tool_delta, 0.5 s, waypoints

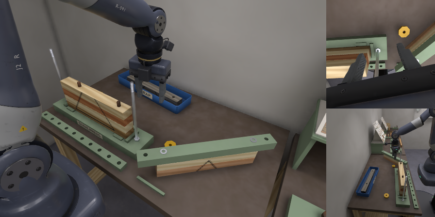R -32 372 528, 0 100 0, 93 0 -37, 64. Base. Camera 1363, 1 62 78, 100 -2 0

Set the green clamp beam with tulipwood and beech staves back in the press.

R477636528499501575500 B500500500
